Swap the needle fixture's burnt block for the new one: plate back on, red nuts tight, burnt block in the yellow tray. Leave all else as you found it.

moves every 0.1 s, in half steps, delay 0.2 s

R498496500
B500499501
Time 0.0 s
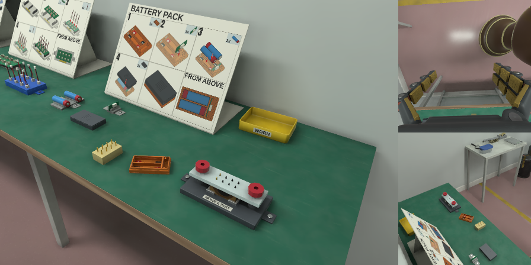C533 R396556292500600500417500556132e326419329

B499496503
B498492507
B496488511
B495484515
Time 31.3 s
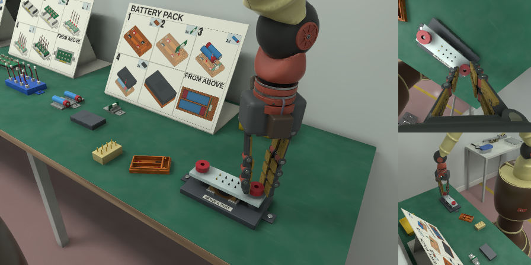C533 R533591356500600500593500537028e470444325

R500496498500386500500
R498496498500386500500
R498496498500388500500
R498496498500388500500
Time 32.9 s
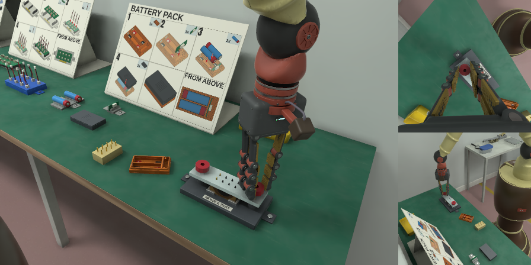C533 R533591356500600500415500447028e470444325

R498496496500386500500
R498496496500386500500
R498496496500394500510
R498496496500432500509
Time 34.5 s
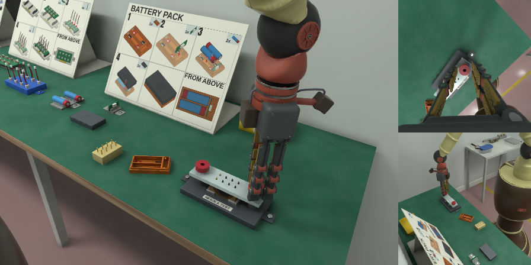C533 R533591356500600500491500400037e470444325

R500496496500612500500
R500496498500614500500
R500496498500614500500
R498498498500612500500
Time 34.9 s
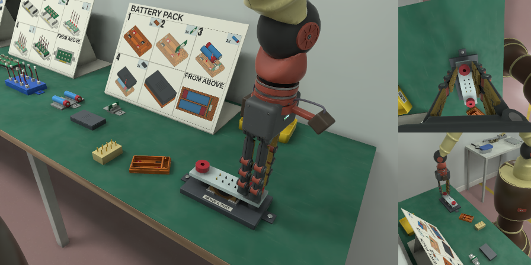C533 R533591356500600500421500439037e470444325

R498496498500612500500
R498496498500612500500
R500496498500612500500
R498498498500614500500
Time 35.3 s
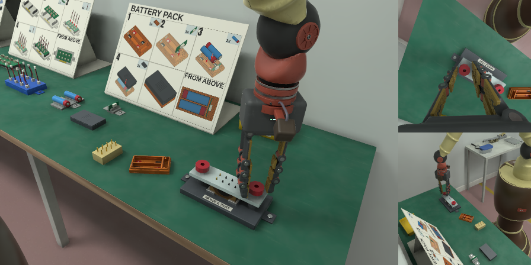C533 R533591356500600500402500517037e470444325

R498498498500614500500
R498496496500612500487
R500496496500612500500
R500496498500604500500
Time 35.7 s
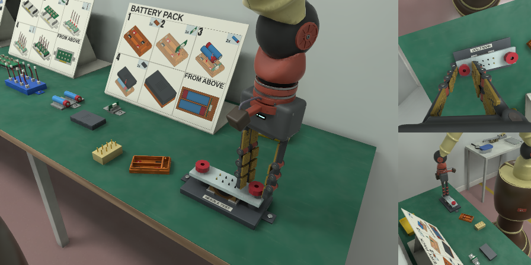C533 R533591356500600500446500584037e470444325

R498496498500564500500
R498496498500514500500
R498496498500456500500
R500496498500412500500
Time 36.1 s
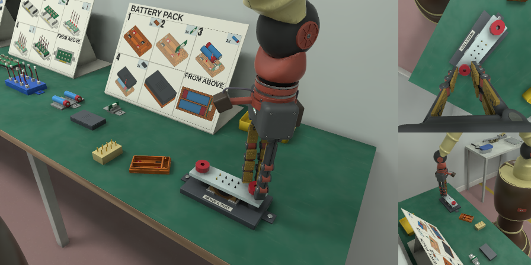C533 R533591356500600500491500600028e470444325

R500496498502392500500
R500496498502388500495
R500496498500386500500
R498496498500386500500
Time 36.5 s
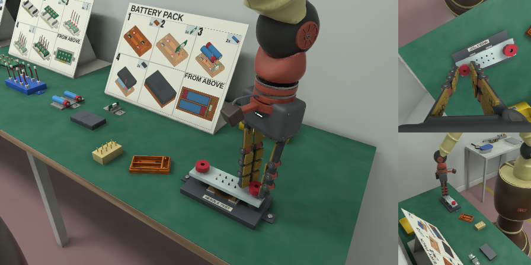C533 R533591356500600500428500569028e470444325

R498496498500388500500
R498496498500388500500
R498496498500388500500
R498496498500388500500
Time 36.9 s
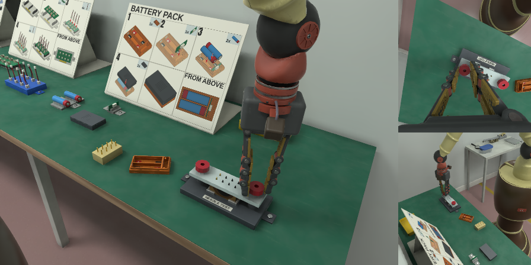C533 R533591356500600500400500493028e470444325

R498496498500388500500
R498496498500388500500
R498496498500388500500
R498496498500388500500
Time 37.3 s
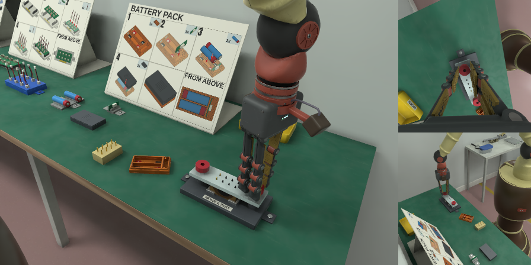C533 R533591356500600500437500422028e470444325

R498496498500388500500
R498496498500396500500
R498494498500434500500
R498492496
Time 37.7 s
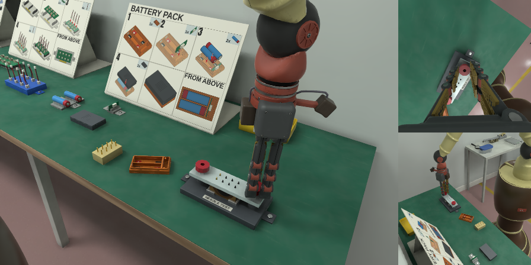C533 R533591356500600500512500401028e470444325

R498492496500496500500
hold
hold
hold
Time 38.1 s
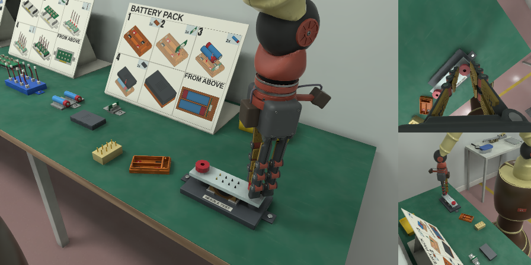C533 R533590356500600500523500403028e469443325

R500492498
R500486498502506500500
R500474498502524500500
R504466498500546500500
R518466499500570500500
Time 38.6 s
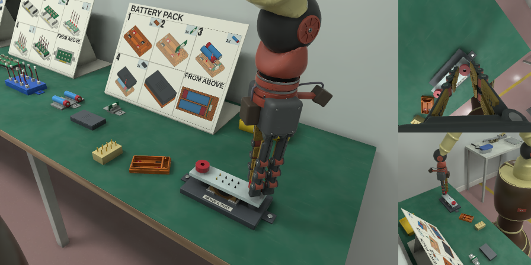C533 R533588356500600500516500401028e469442324

R534474497500592500500
R550486496500602500500
R560496495500606500500
R560502497500606500500
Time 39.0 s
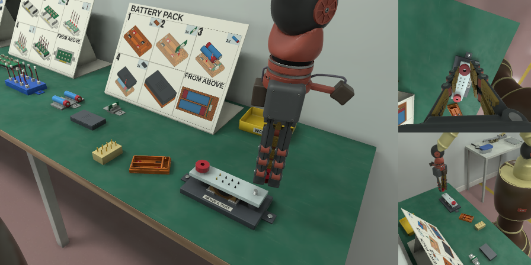C533 R540583356500600500456500410028e470442323

R550508498500606500500
R532520498500606498500
R518532497500606498500
R506542496500606498500
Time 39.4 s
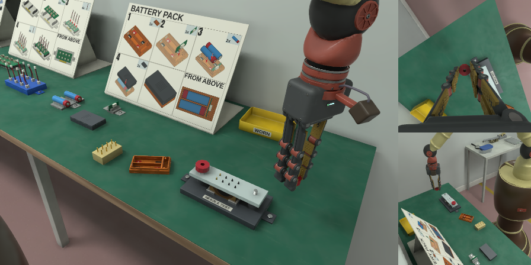C533 R551585356499600500405499468028e477448324

R500546496500606498500
R498548498500602498500
R498544498500594500500
R498536498500570500500
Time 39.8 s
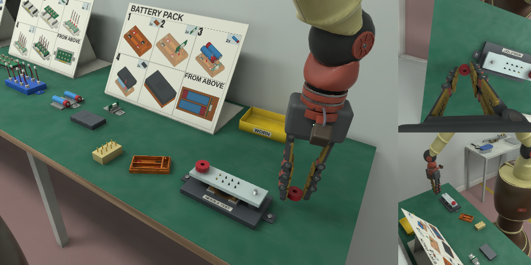C533 R552595355500600500410500543028e481454325

R498528496502544498500
R498516496502520498500
R498508496500506500516
hold
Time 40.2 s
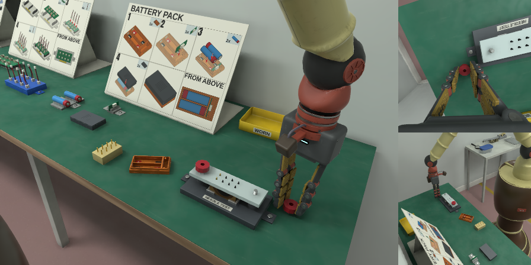C533 R552603355501600500431500572028e484458326

R498498498500500500500
hold
hold
hold
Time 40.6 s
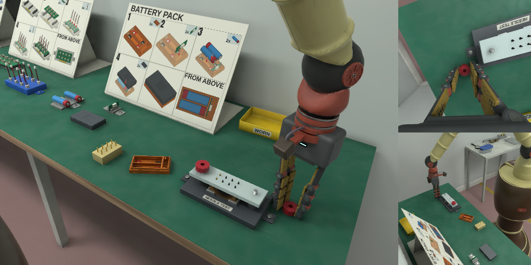C533 R552603355500600500431500573034e484459326

hold
hold
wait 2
R498488498500504500500
R498476498500510500500
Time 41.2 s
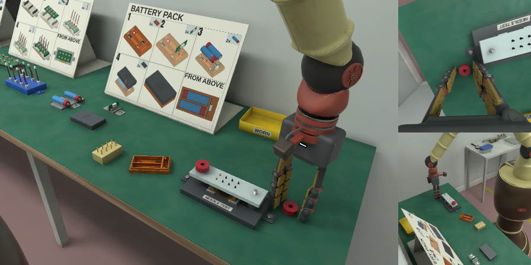C533 R552603355500600500431500573044e484459326

R500458500500532500500
R500442498502556500500
R500428498502580500500
R496424498500596500500
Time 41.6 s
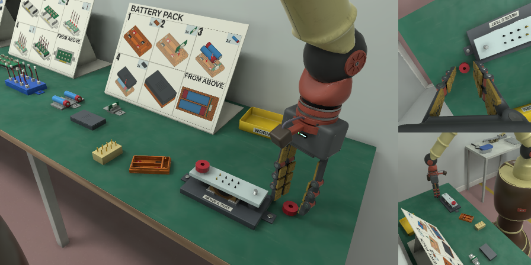C533 R552596355501600500449500586044e481454325

R484432503500602502500
R469446510500604502500
R445464520500604500500
R422482528500604500500
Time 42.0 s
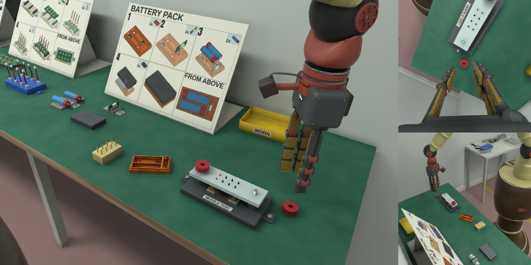C533 R549582356501600500520500598044e475445324

R408492533500604502500
R406496533500606502500
R406496533500606502500
R406498533500604500500
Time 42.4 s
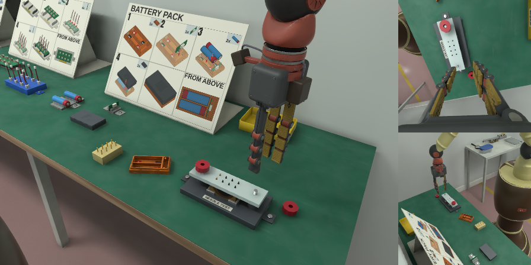C533 R531580364501600500582500557044e464439326

R412502531502604500500
R422510526502604502500
R443526516502600502500
R467540511500590502500
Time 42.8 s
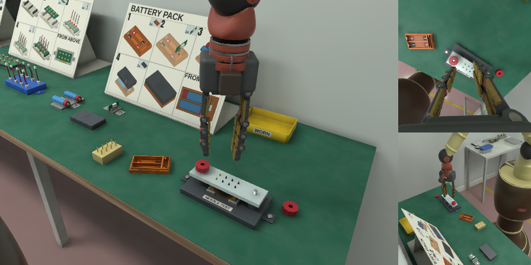C533 R512581371501600500599499484044e455435329

R486544503500568502500
R496538498502542500500
R500522498502520500500
R498508496
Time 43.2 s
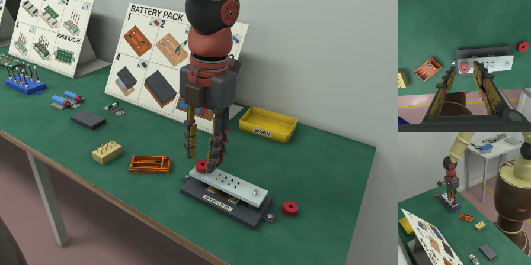C533 R508591373500600500578500438044e457439333

R498500498
hold
hold
hold
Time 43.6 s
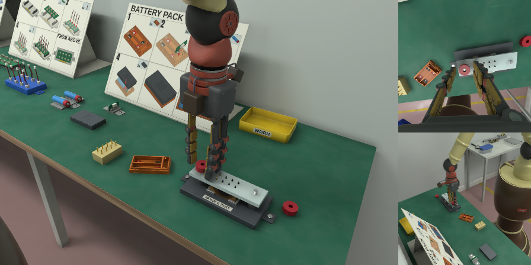C533 R508592373500600500576500435044e458440333

R500496498500500500478
R498496500
R498496500500498498500
R498498498500488498500
R498498496500450500500
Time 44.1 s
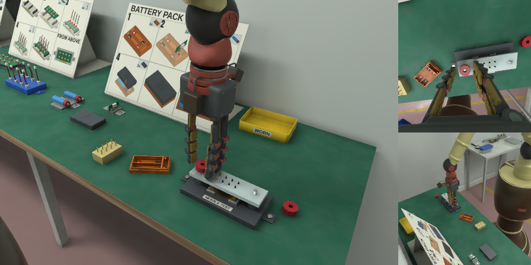C533 R508592373500600500577500436042e457440334

R500496496500412500500
R500496498500392500500
R500496500500386500500
R500496500500386500493
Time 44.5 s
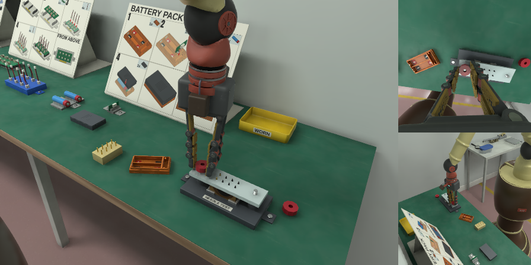C533 R508592373501600500599499485028e457440334

R500496500500386502504
R500496500500388502500
R500496500502388502500
R500496500502386500500
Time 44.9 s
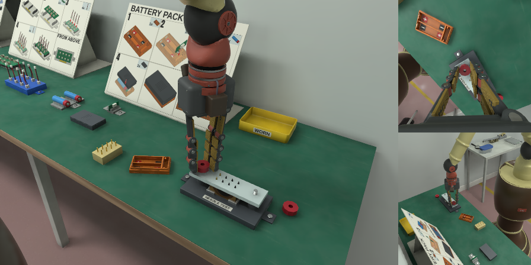C533 R508592373501600499578500563027e458440334

R500496500500386500500
R500496500500388500500
R498496500500388500500
R498496500500386500500
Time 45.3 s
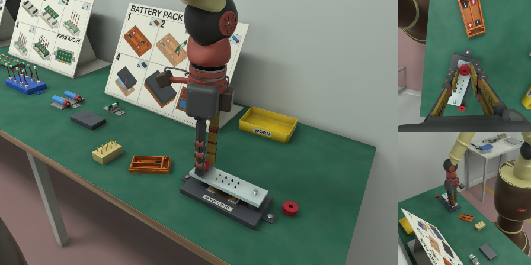C533 R508592372500600500506500600027e458440334

R498496500500386500500
R498496500500388500500
R498496500500388500500
R498496500500386500500
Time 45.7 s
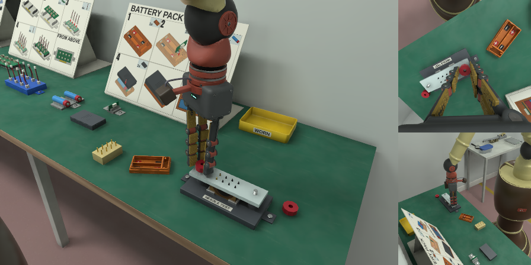C533 R508592372501600500431500572027e457440333

R498496500500386500500
R498496500500388500500
R498496500500388500500
R498496500500388500500
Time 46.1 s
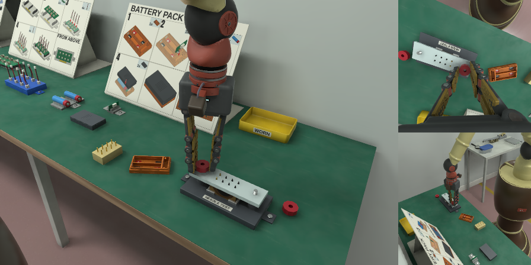C533 R508592373501600500400501497027e457440333

R498496500500386500500
R498496498500386500500
R498496498500388500500
R498496498500388500500
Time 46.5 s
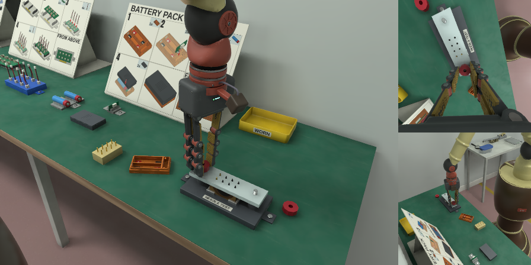C533 R508592373501600500435500424027e457440333

R498496498500386500500
R498496498500386500500
R498496498500394500510
R498496498500432500509
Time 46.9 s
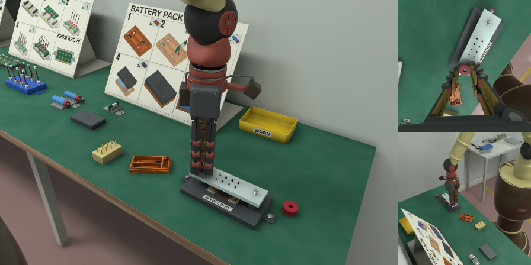C533 R508592373500600500512500401028e457440333

R500496498500472500500
hold
hold
R498496498
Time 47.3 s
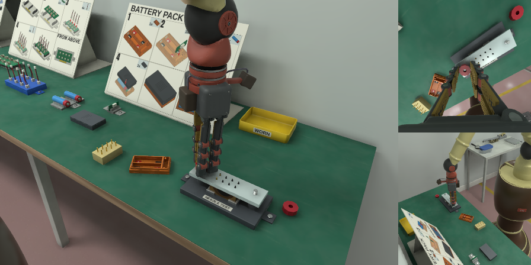C533 R508592373500600500542500409033e457440333

R498496498500500500500
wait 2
R500496498500546500500
R500496498500592500500
R498498496500612500500
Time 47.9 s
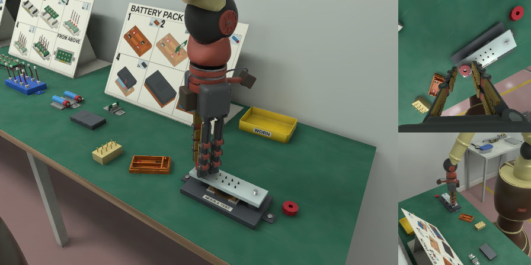C533 R508592373500600500539500408037e457440333

R498498496500614500500
R498496498500614500500
R500496498500614500500
R500496498500614500500
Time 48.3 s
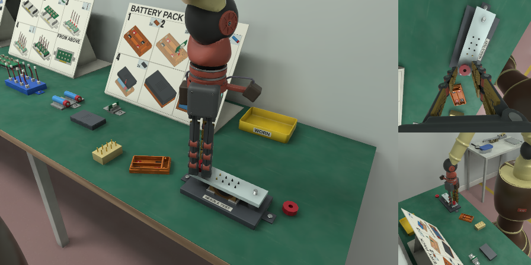C533 R508592373500600500460500408037e457440333

R498498498500614500500
R498496498500614500500
R498496496500614500500
R500496496500612500500
